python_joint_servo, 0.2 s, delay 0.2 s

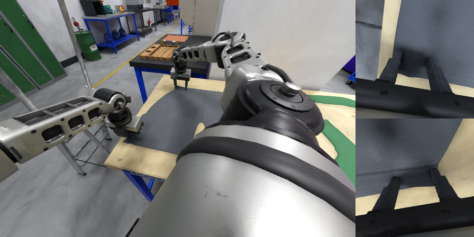R joints 97 70 -121 53 -81 66 -128, 431 -646 18, 6 -17 -98, 94 34 0, 56. L joints 89 -24 -107 56 -83 67 10, 396 -216 15, 5 -14 -99, -94 -34 0, 44. Torso joints 349. Base. Head -57 46. Camera 83 -67 423, 38 -59 -72, -84 -54 0
right.servo_j([1.685, 1.227, -2.105, 0.925, -1.421, 1.144, -2.227])
right.gripper.move(0.056)
left.servo_j([1.550, -0.421, -1.873, 0.979, -1.449, 1.175, 0.173])
left.gripper.move(0.044)
torso.move(0.349)
base.move(0.000, 0.000, 0.000)
head.move(-0.998, 0.800)

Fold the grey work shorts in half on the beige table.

right.servo_j([1.683, 1.224, -2.105, 0.921, -1.418, 1.143, -2.229])
left.servo_j([1.548, -0.424, -1.878, 0.995, -1.454, 1.168, 0.191])
left.gripper.move(0.033)
